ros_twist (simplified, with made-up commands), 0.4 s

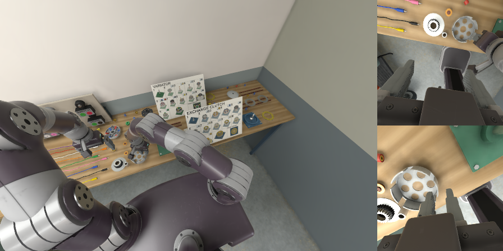R 445 126 934, -1 -1 -100, -40 -92 1, 24. L 407 279 1159, 0 0 -100, 0 -100 0, 94. Base. Camera 11 -22 1753, 54 -20 -82, -34 -94 0

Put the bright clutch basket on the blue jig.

right_twist: {linear: {x: 0.001, y: 0.006, z: -0.004}, angular: {x: 0.00, y: 0.00, z: 0.00}}
right_gripper: {position: 0.024}
left_twist: {linear: {x: -0.001, y: -0.001, z: 0.000}, angular: {x: 0.00, y: 0.00, z: 0.00}}
left_gripper: {position: 0.094}
cmd_vel: {linear: {x: 0.000, y: 0.000}, angular: {z: 0.000}}
